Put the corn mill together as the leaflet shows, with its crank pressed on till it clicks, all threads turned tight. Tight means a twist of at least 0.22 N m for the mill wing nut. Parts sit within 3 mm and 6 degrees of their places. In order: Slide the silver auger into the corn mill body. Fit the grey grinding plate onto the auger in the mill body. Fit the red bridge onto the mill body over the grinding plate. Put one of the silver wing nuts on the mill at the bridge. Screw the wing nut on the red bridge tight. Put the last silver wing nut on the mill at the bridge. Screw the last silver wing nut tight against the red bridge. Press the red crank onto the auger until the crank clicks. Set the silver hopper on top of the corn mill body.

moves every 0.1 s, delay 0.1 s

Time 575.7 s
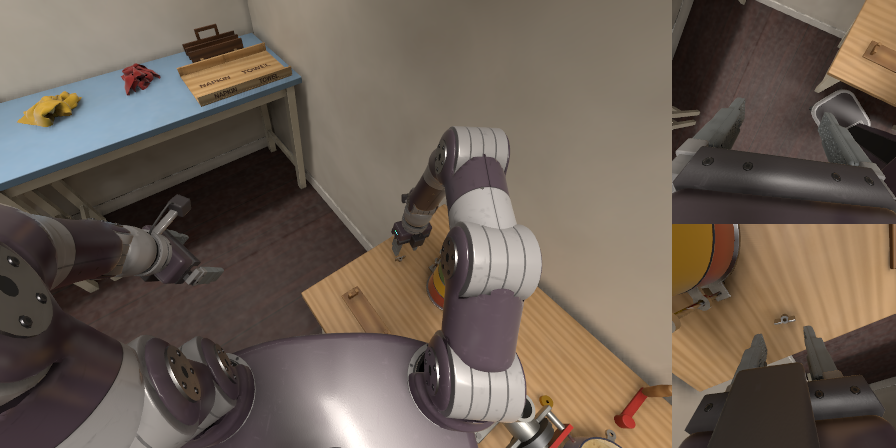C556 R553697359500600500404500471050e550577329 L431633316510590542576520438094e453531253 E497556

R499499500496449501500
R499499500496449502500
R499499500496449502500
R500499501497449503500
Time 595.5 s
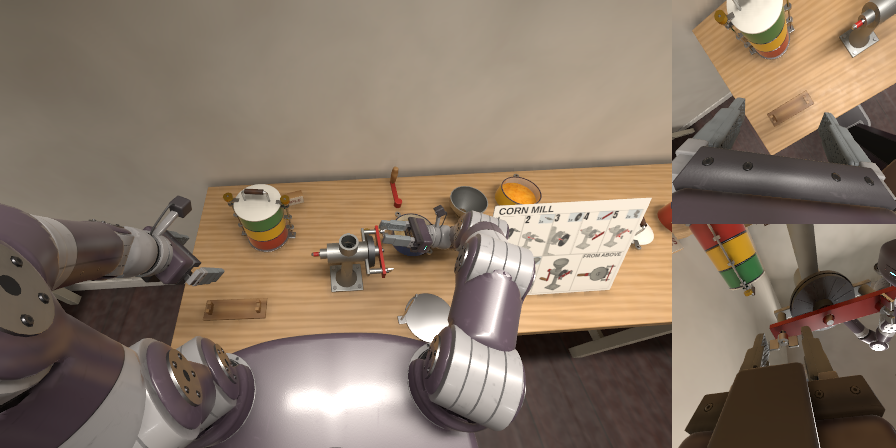C556 R533673359402479497506485401044e574629327 L431634316510590542576520438094e453531253 E497556

R500499499500500500461
hold
R499499498
R497499498
R495499498
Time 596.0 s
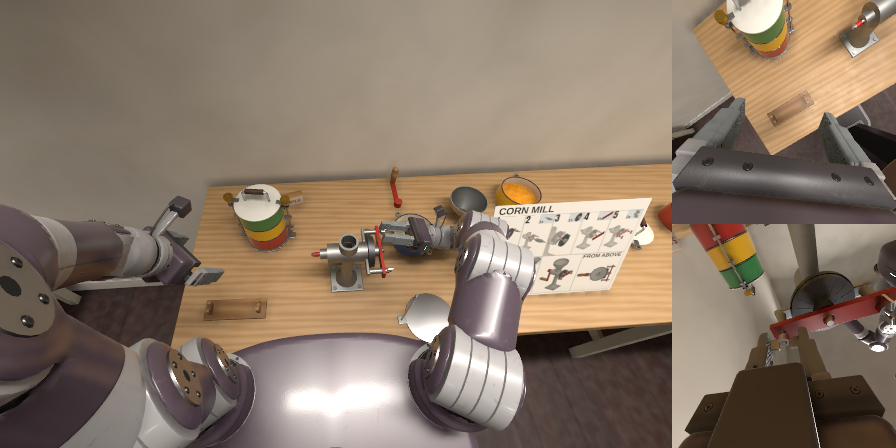C556 R533673359402479497506485401035e574628327 L431634316510590542576520438094e453531253 E497556

R495499498
hold
hold
hold
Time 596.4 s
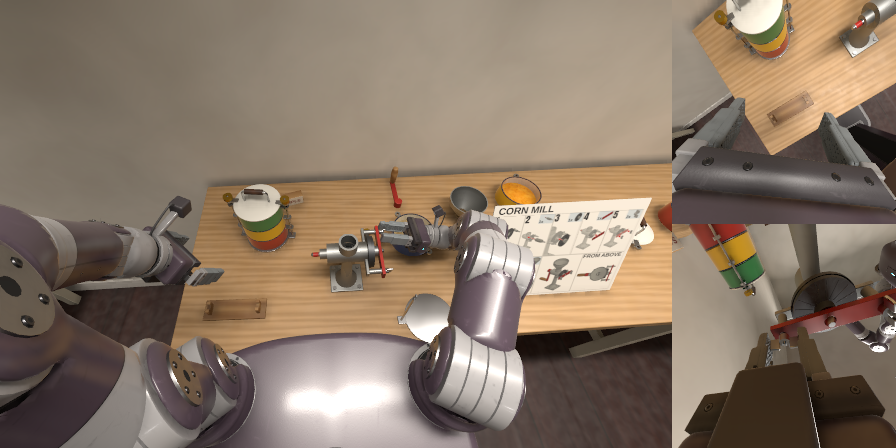C556 R532673359402479497506485401035e573628327 L431633316510590542576520438094e453531253 E497556

R497499498475499498500
R497499498451499496500
R497499498441500495500
R497500498441499495500
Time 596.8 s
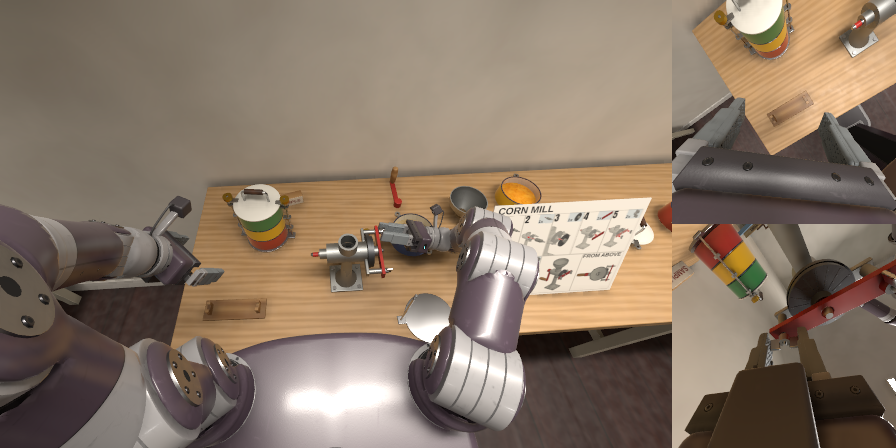C556 R531673360402483507504443418035e575621327 L431633316510590542576520438094e452531253 E497556

R497500498441499495500
R497500498440499495500
R497501498440499495500
R497501497440499495500
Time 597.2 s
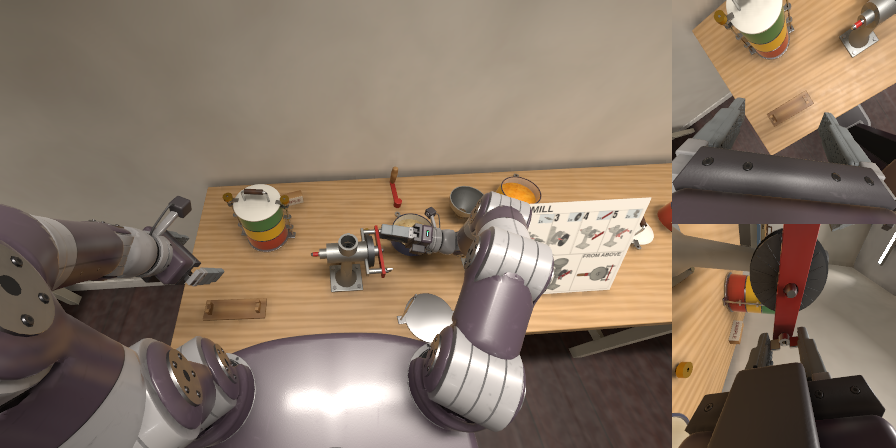C556 R532673360401499516500400491035e577610327 L431633316510590542576520438094e452531253 E497556

R497501497439499495500
R497501497439499495500
R497501496440499495500
R497501496440499495500
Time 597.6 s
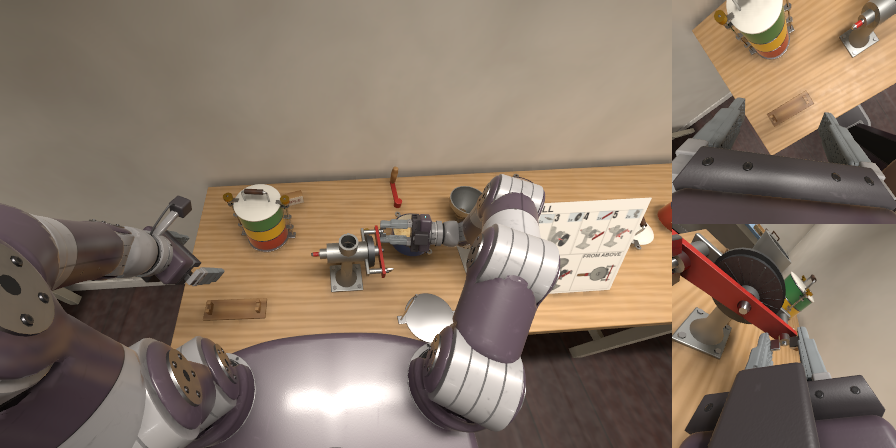C556 R532673360402515512496422563035e577602328 L431634316510590542576520438094e452531253 E497556

R497501496440499495500
R497501496441499495500
R497500496447498495500
R497500496457498496510
